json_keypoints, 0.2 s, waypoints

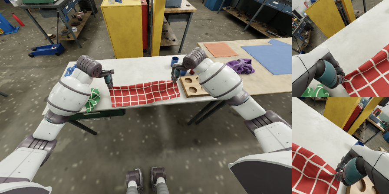R 680 -274 896, -14 -1 -99, 99 1 -14, 0, tips 23 46 153, 32 65 155, 6 61 154. L 668 210 895, -15 0 -99, -99 -2 15, 0, tips 20 -48 153, 30 -63 155, 6 -60 154. Base. Camera 179 -6 1444, 55 -5 -84, -9 -100 0
{"right": {"points": [697.7, -273.0, 1015.0, 670.5, -273.8, 897.7, 690.3, -273.6, 894.8], "thumb": [22.7, 46.2, 153.0], "index": [32.1, 64.9, 155.0], "middle": [6.0, 61.4, 154.3]}, "left": {"points": [685.2, 210.0, 1013.5, 657.8, 210.3, 896.3, 677.5, 210.7, 893.3], "thumb": [20.4, -47.8, 152.8], "index": [29.6, -63.1, 155.0], "middle": [6.1, -59.7, 153.6]}, "base": [0.0, 0.0, 0.000]}

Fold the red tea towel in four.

{"right": {"points": [729.7, -272.9, 990.3, 703.7, -273.8, 872.7, 723.5, -273.6, 870.0], "thumb": [25.0, 75.6, 141.0], "index": [28.4, 45.3, 146.2], "middle": [6.2, 53.1, 149.5]}, "left": {"points": [718.2, 211.3, 989.3, 692.3, 211.6, 871.7, 712.1, 212.0, 869.0], "thumb": [24.6, -76.8, 140.7], "index": [28.8, -40.3, 145.4], "middle": [6.8, -51.8, 149.2]}, "base": [0.1, 0.0, 0.000]}
